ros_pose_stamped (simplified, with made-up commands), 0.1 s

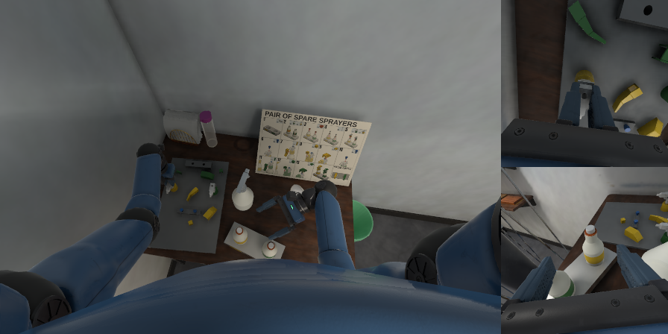R 311 -83 169, -26 86 -43, 96 28 -1, 94. L 546 289 76, 0 0 -100, -19 -98 0, 17. Base. Camera 95 -6 990, 47 -5 -88, -10 -100 0
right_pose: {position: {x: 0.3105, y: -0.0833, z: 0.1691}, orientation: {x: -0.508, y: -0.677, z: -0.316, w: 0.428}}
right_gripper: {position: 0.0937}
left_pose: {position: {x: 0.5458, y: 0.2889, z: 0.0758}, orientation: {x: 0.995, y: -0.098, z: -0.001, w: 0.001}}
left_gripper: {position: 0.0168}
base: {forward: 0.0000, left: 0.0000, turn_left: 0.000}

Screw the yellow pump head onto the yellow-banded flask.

left_gripper: {position: 0.0000}
base: {forward: 0.0001, left: -0.0001, turn_left: 0.000}
